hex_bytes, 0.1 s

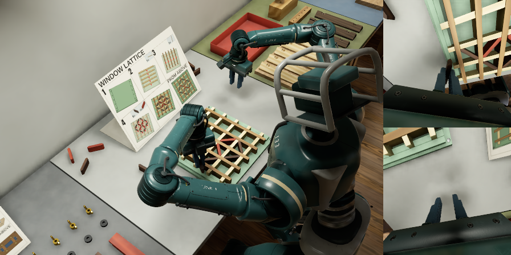R 164 1083 1230, 0 100 0, -75 0 67, 27. L 13 1071 816, 10 99 -13, 93 -5 37, 9. Base. Camera 1161, -1 74 67, 100 1 0

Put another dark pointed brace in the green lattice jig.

800800800800800800C1190283A7EE8417EE8B1FFE800800800
